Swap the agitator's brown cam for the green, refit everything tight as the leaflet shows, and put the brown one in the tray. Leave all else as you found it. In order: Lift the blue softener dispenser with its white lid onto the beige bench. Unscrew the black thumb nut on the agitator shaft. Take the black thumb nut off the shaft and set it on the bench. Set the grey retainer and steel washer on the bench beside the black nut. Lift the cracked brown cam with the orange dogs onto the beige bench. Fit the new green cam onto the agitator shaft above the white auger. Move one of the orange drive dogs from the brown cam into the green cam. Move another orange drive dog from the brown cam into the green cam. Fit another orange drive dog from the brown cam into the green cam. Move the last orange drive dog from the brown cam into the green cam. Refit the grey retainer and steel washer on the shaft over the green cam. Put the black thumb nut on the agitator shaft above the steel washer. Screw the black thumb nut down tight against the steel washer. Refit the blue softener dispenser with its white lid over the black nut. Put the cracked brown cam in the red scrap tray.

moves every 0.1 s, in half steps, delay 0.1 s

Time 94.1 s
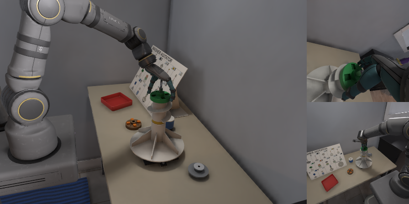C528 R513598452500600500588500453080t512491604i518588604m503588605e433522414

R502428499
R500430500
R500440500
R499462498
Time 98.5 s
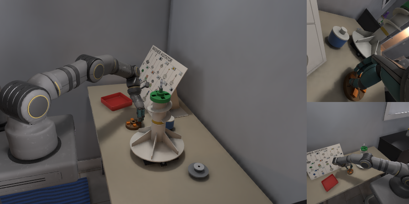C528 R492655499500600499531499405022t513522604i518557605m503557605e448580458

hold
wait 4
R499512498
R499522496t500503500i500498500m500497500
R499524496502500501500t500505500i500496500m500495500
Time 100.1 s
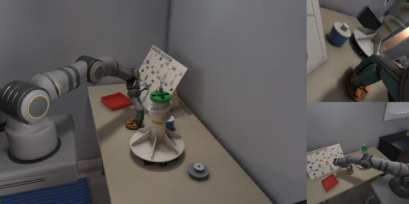C528 R492658499500600501531501405010t513527605i518550605m503550605e448581458

Rt501513496i500493498
Rm500495498
hold
R499492498
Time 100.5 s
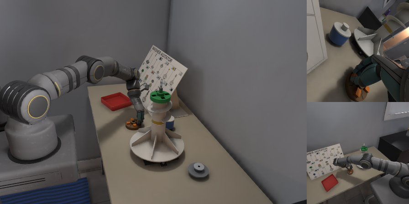C528 R492658499500600501531501405008t513529604i518550605m503549605e448581458

R499474498
R501456498
R503444495t501509497i499494498m501496499
R504440493t500507498i499495498m501497499e506456492
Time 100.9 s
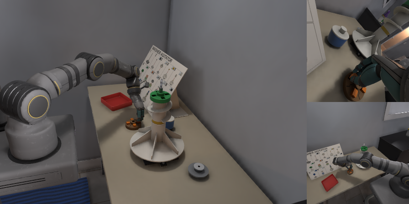C528 R492654499500600501531501405008t513529604i518550605m503549605e448578458

R507440489e509454487
R511432480
R518418469
R525400459498500501500
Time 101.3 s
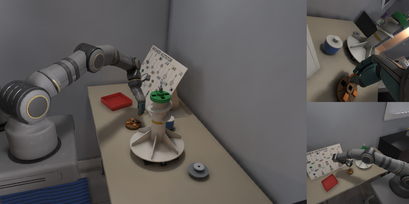C528 R493645498500600501531501405009t513528604i518550605m504550605e449569456

R530386449
R532380446t500509497
R531376444
R533376444500500500500m500496498
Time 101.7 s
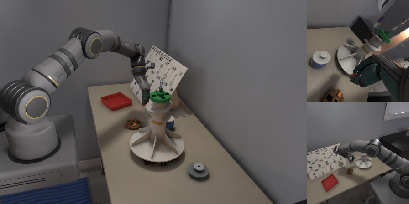C528 R498624489500600500531500405009t513528604i518550605m504550605e449555450

R533376444
R536378439500498500500t501510497i500494498
R538382434
R544392424
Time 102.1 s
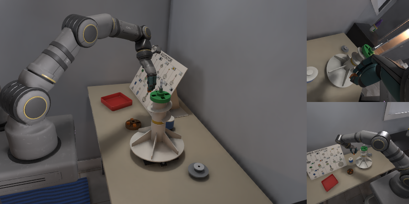C528 R504603480500600501532501405008t513528604i518550605m504549605e448543442

R549402416
R554412410
R555424408
R549446416
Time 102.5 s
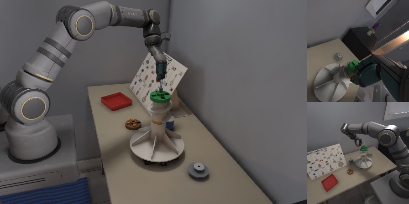C528 R513586466500600501532501405008t513528604i518550605m504549605e447536433

R540476431
R528508454
R515536474
R507552489
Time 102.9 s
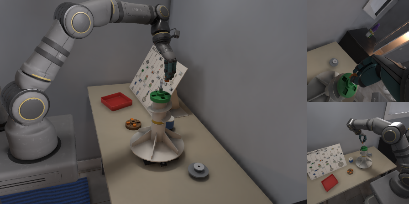C528 R519583455500600500532501405008t513528604i518550605m504549605e448533428

R501558498499498498500
R500548500
R499530498
R501512498500500500500
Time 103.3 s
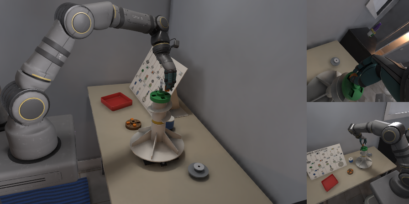C528 R519592454500600500533500406008t513528604i518550605m504549605e448533428

hold
hold
hold
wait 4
R501500498505496509500
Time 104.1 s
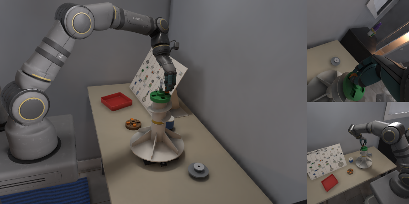C528 R519593454500600500533500406008t513528604i518550605m504549605e448533428

R505504496511486524500
R507506496515484529500
R507508496
R505506496505494509500
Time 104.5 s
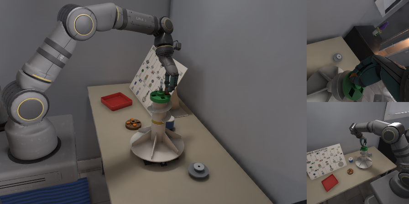C528 R520593454488599505539509408008t513528604i518550605m504549605e450534427

hold
R503502497
R503502497
R501502498499500496500
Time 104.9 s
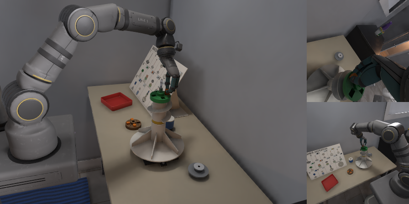C528 R520594454486599506540511409008t513528604i518550605m504549605e451535427

R498504501495500491500
R494506502493500483500e489490497
R492510502491500478500
R494508502492500480500
